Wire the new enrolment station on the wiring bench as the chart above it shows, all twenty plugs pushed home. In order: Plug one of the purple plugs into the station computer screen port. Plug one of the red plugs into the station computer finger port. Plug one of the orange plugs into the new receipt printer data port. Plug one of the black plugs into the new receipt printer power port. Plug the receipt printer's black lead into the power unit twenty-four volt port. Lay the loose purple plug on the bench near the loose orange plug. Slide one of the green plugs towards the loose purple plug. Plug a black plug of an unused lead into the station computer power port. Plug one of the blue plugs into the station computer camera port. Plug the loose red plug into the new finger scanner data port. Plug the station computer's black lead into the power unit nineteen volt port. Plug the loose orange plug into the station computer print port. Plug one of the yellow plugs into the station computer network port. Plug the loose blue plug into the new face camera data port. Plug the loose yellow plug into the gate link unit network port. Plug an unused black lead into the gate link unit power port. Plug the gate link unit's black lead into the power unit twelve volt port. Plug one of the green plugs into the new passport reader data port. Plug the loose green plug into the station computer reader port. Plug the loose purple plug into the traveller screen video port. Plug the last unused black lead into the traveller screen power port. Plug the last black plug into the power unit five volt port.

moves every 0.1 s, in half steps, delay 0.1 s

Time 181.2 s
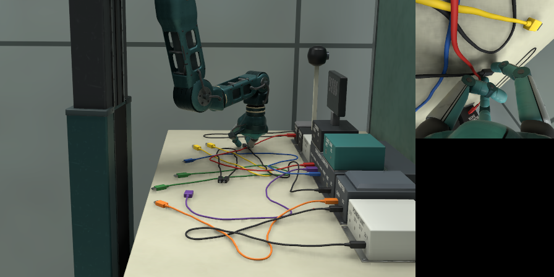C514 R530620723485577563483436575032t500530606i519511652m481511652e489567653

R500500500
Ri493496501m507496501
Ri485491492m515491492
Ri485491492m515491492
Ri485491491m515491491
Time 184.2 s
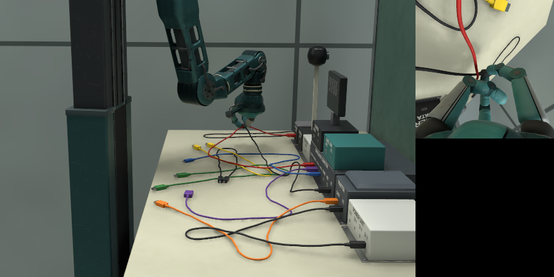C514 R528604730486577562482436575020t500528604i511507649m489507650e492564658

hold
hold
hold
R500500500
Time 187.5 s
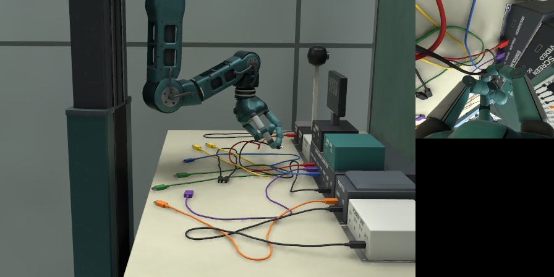C514 R545602652551577461561436453020t500529604i512507649m489506649e470564636

R509502434500556500500
R508502438500550500500
R506502446500542500500
R505500457498534499500
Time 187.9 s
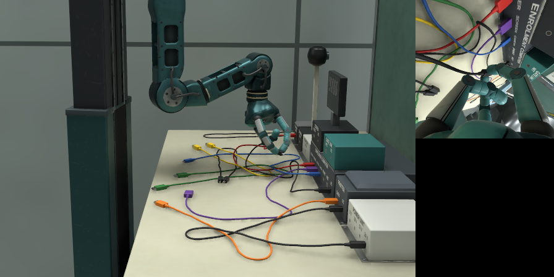C514 R546603639533577445539436434020t500529604i512507649m489506649e473565639

R503500468500524500500
R501500484500514500500
R501500496
hold
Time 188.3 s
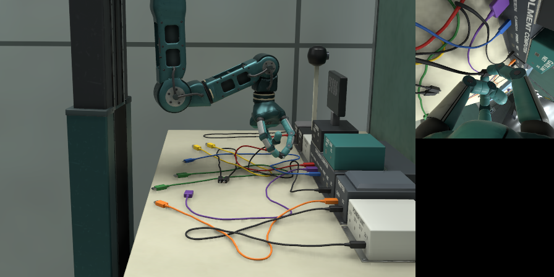C514 R546603633524577441529436429020t500529604i512507649m489506649e476565640

hold
R500500500
hold
R501500488500498500500
R499500470500494500500
R498500446498490499500
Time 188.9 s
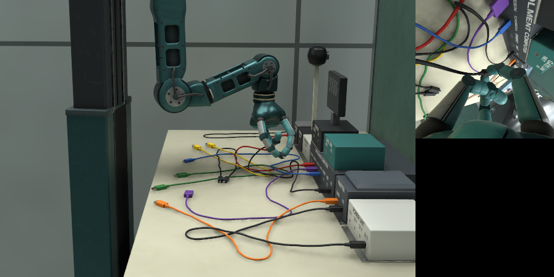C514 R546603632524577441529436429020t500529604i512507649m489506649e476565640

R497500426498486499500
R499500410498482499500
R499500402498478499500
R498500400498476499500
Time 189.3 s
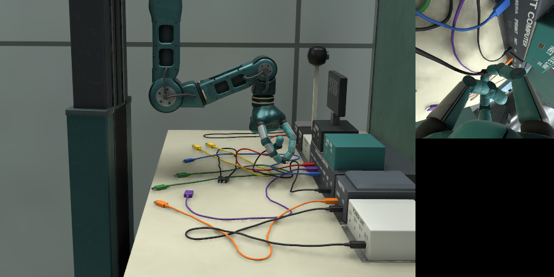C514 R546603619530576443535436432020t500528604i512507649m489506649e471564640

R497500401498474499500
R500500403498472499500
R499500405497470501500
R501500406497468501500
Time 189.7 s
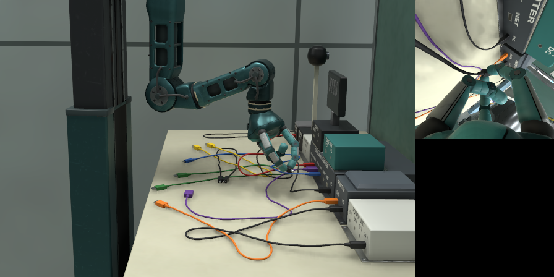C514 R546603599541576450546435440020t500529604i512507649m489506649e472564642

R503500407498466499500
R506500410498462499500
R506500410498460499500
R506502405498456499500
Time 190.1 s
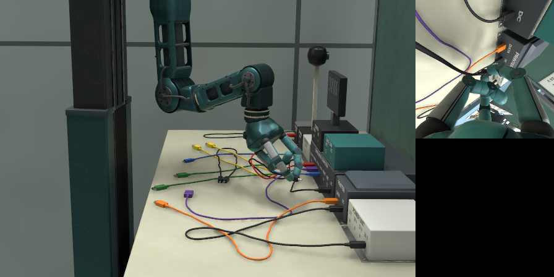C514 R547603580553575461559434453020t500528604i512507649m489506649e479564637

R508502399498454499500
R515502392498452499500
R524502386500452500500
R533502392500458500500
